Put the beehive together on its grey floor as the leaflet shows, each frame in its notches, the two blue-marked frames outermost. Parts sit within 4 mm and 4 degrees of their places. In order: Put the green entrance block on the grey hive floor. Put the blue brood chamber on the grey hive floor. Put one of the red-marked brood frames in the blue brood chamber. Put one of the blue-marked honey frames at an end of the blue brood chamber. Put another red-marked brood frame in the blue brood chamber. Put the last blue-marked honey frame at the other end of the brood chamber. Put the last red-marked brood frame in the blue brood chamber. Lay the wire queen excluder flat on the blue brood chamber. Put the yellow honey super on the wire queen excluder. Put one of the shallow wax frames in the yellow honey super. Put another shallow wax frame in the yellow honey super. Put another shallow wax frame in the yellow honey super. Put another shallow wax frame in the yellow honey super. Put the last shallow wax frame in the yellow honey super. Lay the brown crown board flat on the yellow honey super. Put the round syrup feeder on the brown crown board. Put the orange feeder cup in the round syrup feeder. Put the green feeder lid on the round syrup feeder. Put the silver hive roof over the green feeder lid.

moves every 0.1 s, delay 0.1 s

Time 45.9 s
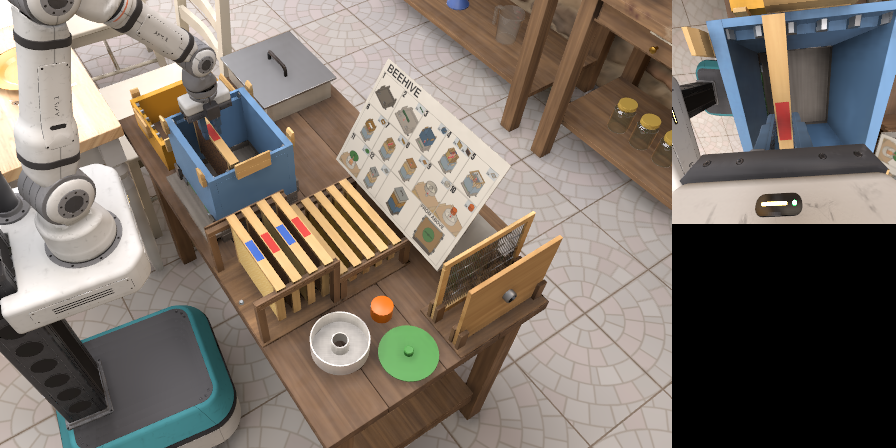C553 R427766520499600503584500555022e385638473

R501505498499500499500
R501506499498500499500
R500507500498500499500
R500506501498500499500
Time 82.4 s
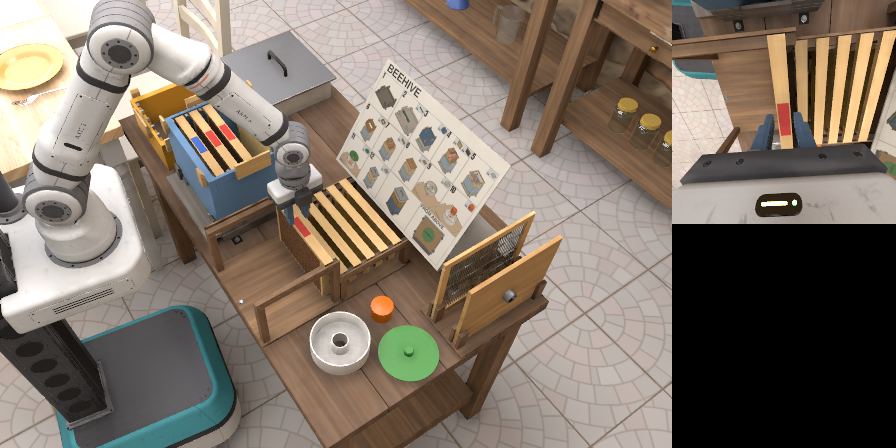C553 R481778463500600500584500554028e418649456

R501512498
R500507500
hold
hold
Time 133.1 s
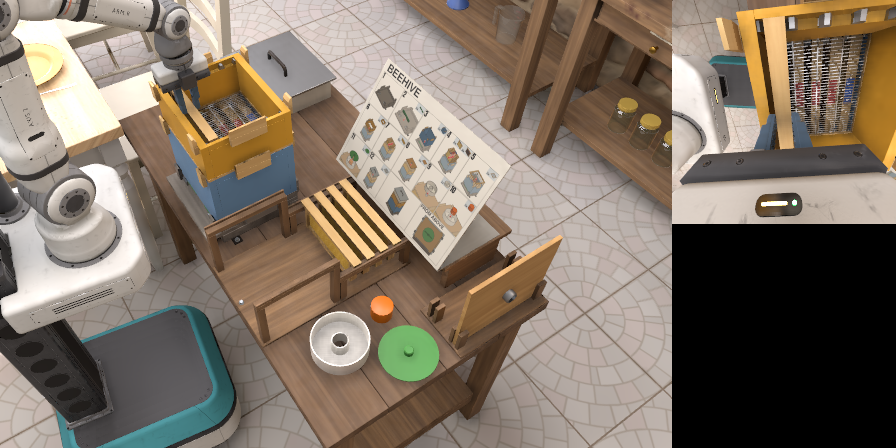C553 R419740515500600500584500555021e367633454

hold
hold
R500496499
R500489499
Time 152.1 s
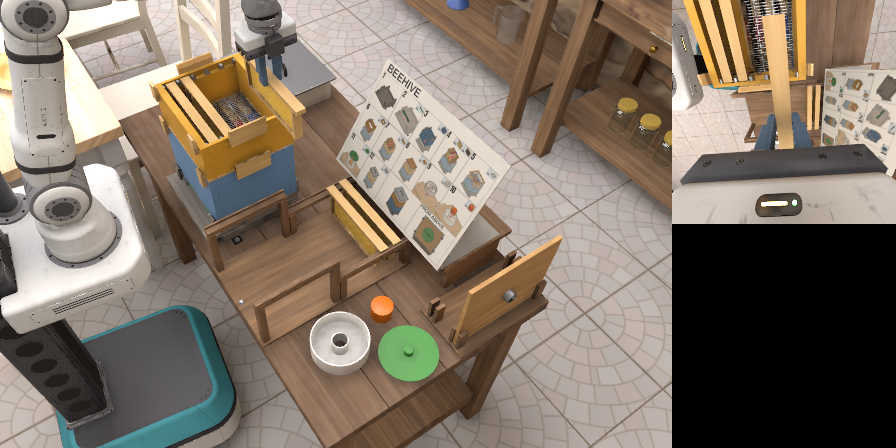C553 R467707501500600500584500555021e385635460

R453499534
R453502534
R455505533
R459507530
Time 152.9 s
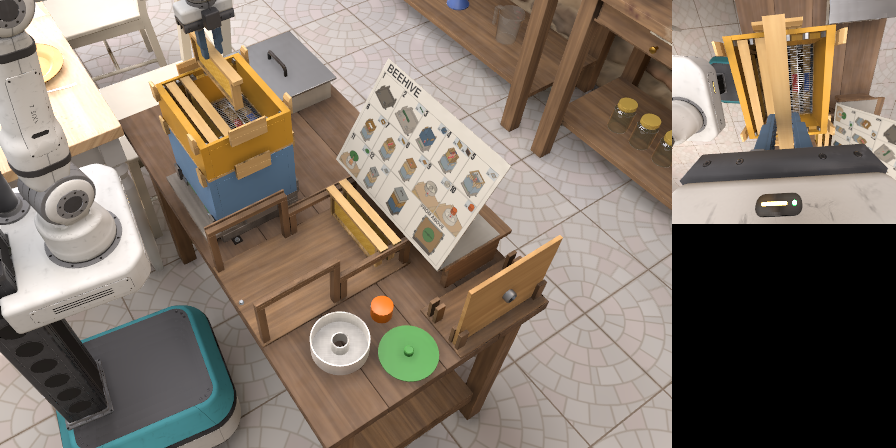C553 R435709525500600500584500555021e372633458

hold
hold
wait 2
R500506500
R500514500
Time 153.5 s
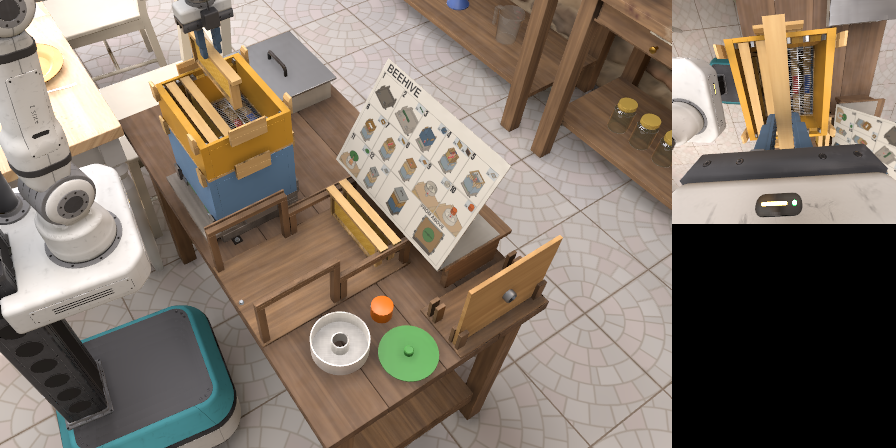C553 R435710525500600500584500555021e372633458

R500526500
R501536500
R500544501501500500500
R500546501502500501500
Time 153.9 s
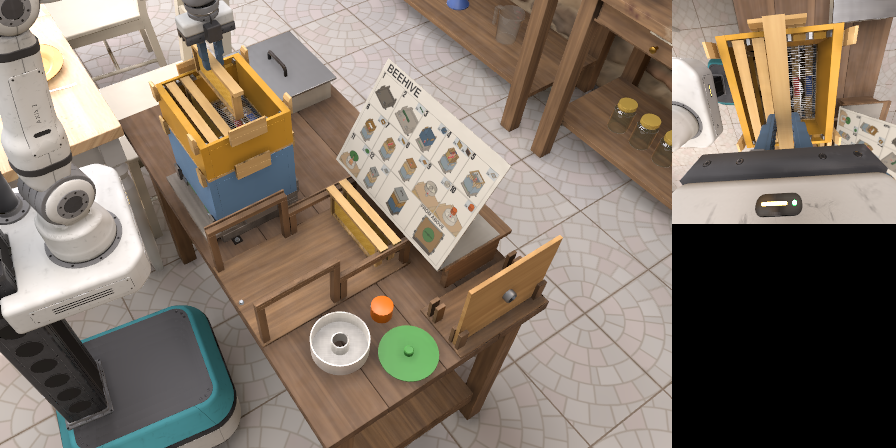C553 R435720525499600500584501555021e374634460

R499539501503500501500
R499529501503500501500
R499518501
R500512500
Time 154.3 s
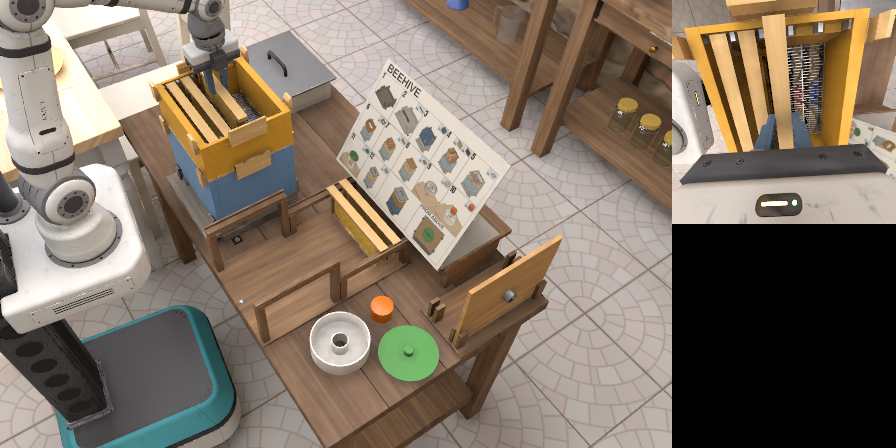C553 R435736525498600503584500555021e378635464

R501508498
R502505497
R502505497498500499500
R501506499497500498500
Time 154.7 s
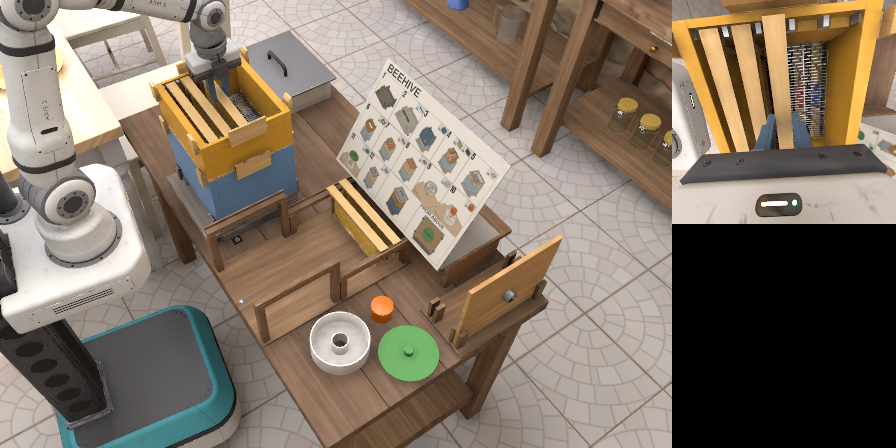C553 R435740525498600504584500555021e379635465

R500507500497500498500
R499507500
R499504501
hold
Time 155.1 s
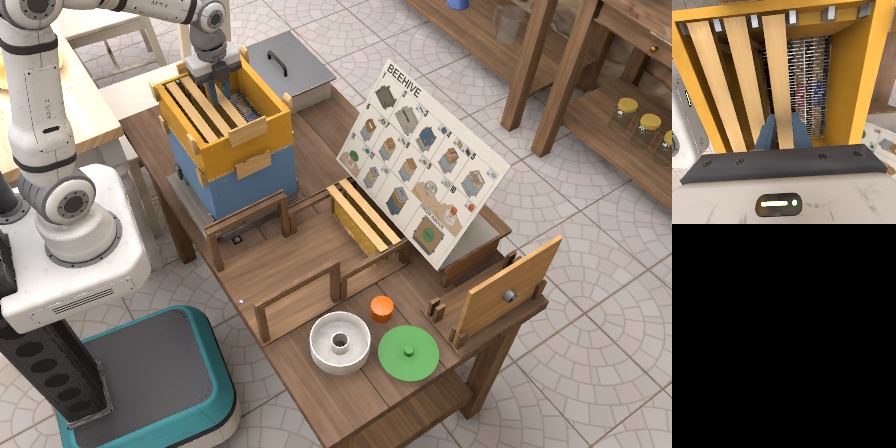C553 R435743525500600500584500555021e380635467

hold
hold
R500500500500500500510
R500500500500500500507
hold
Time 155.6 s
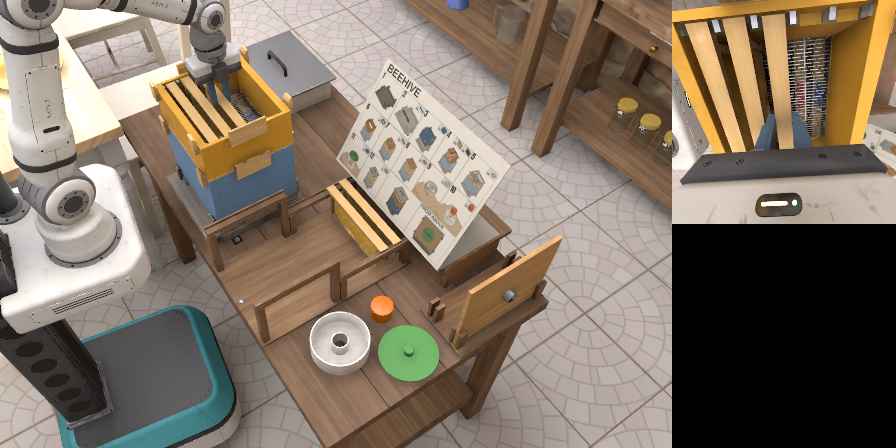C553 R435743525500600500584500555021e380635467

hold
R500496500
R500489500
R501483499
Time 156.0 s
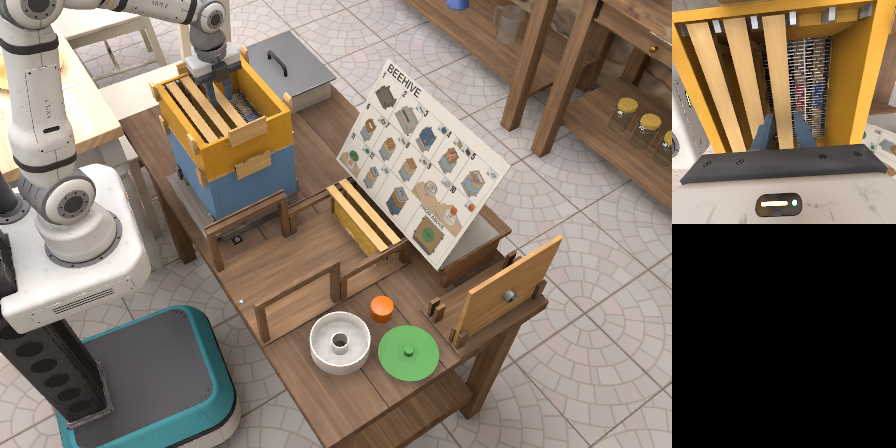C553 R435742525500600500584500555028e380635467

R504481497
R514482494
R528484489
R539485483
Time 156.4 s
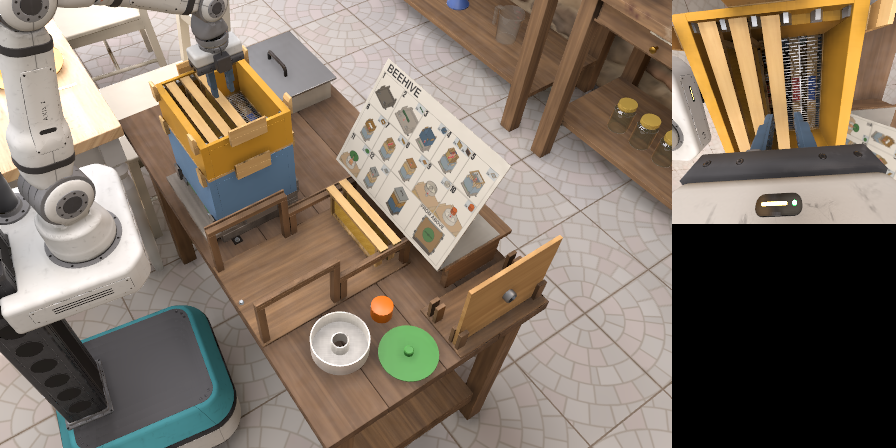C553 R439735523500600500584500555028e379635464

R546486479
R549487478
R550489477
R549496477
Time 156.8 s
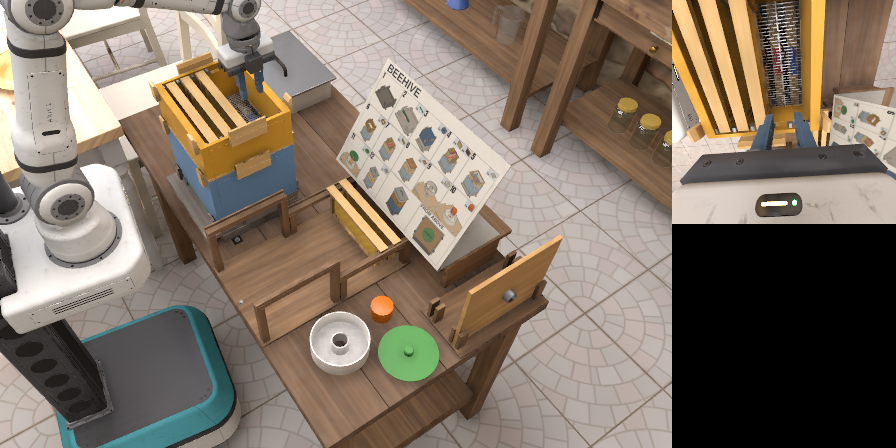C553 R458729515500600501584500555028e385636465

R548507476
R545520478
R541531481
R536538484
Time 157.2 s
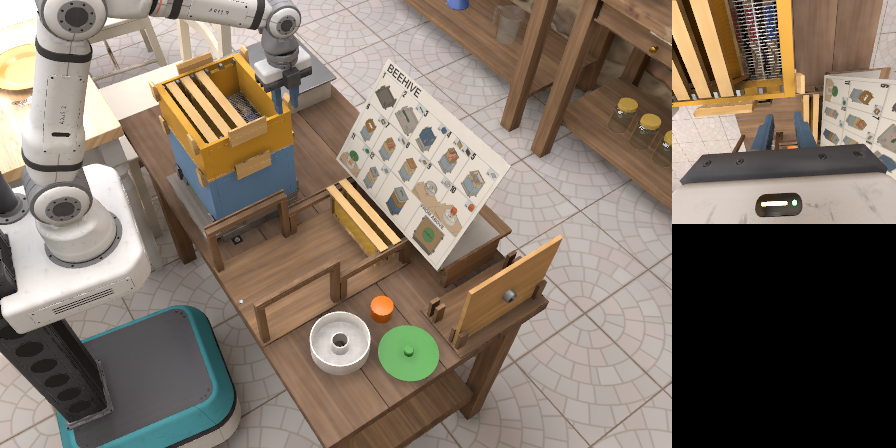C553 R477733505500600501584500555028e397640466

R532542486
R530545488
R528547489
R527548489
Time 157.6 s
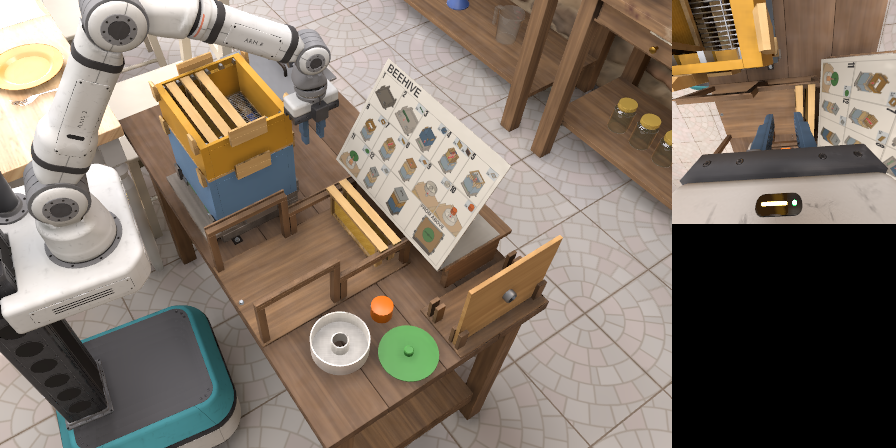C553 R490751499499600500584500555028e412647468

R526548489
R525548489
R524548490
R522546490
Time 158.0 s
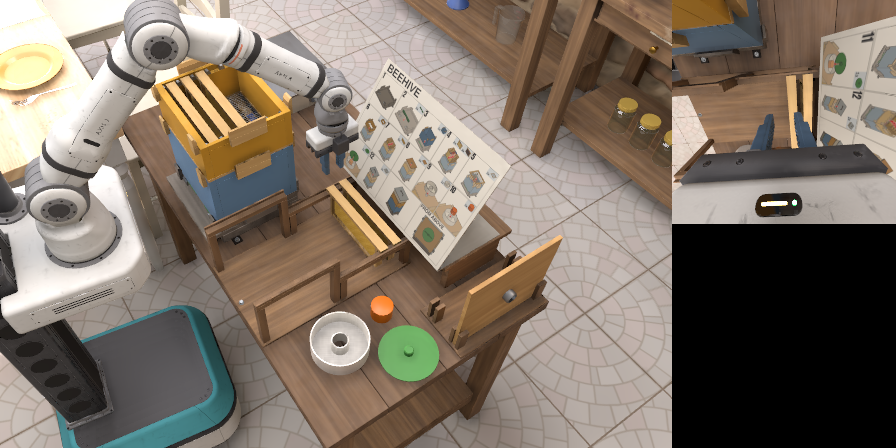C553 R501771494500600500584500555028e427658470

R519541491
R513530494
R507517497
R503506499
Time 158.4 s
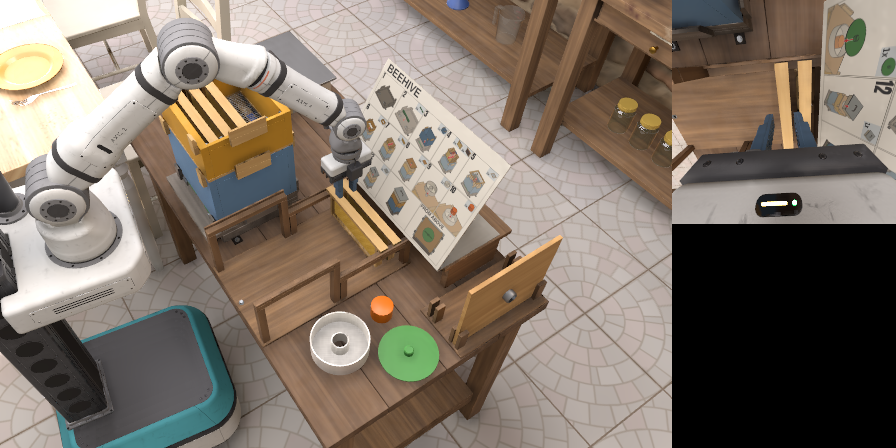C553 R508787491500600500584500555028e437669470

R501501499
hold
hold
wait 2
R502503497
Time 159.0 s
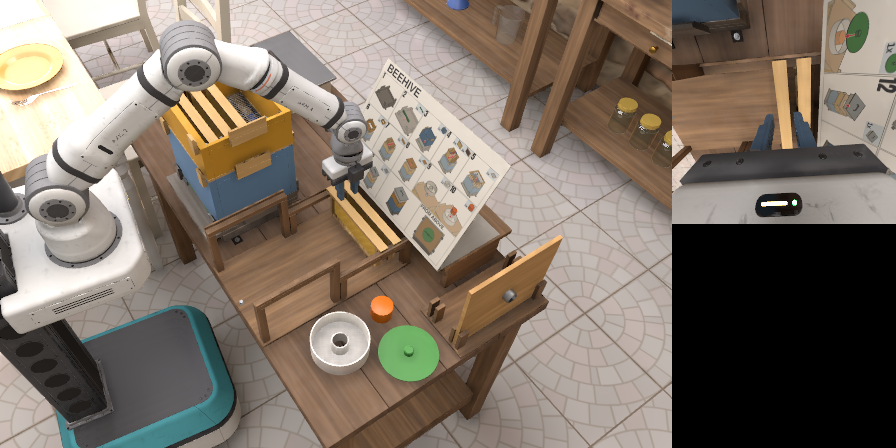C553 R509788491500600500584500555028e438670470

R504508493
R509515486499500500500
R512520481
R511521482
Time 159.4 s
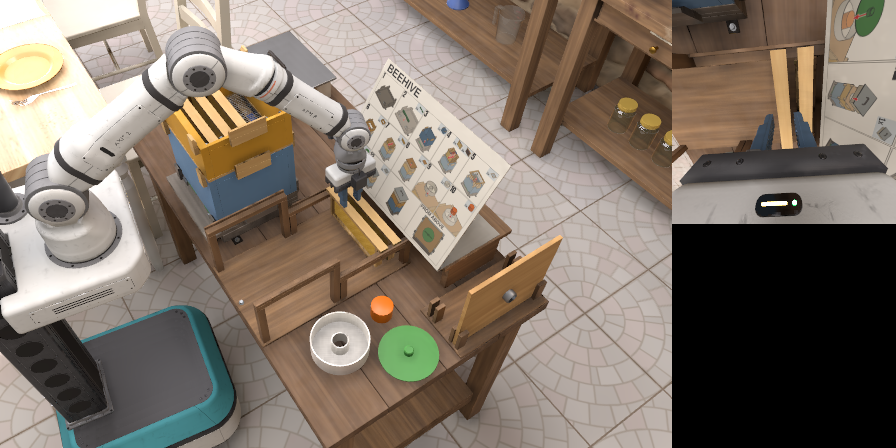C553 R511792487500600499584500555028e441672469

R508519487
R504515494
R502511498
R500507499
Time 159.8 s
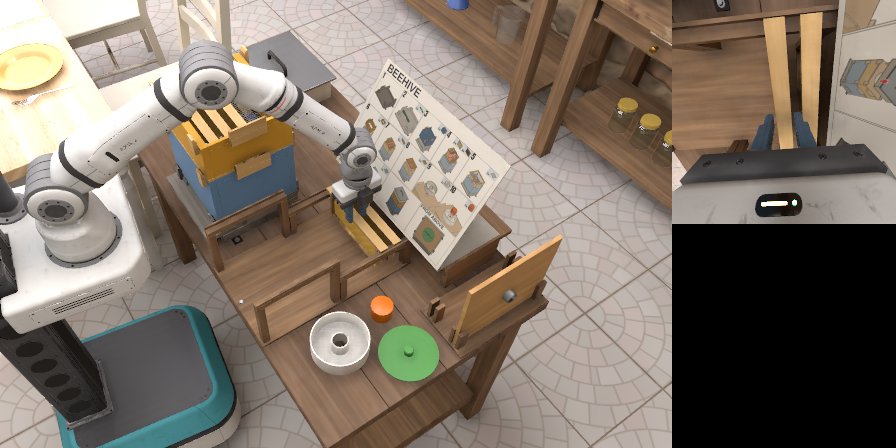C553 R514799482500600499584500555028e445678467

hold
hold
R500499500500500500482
hold
hold
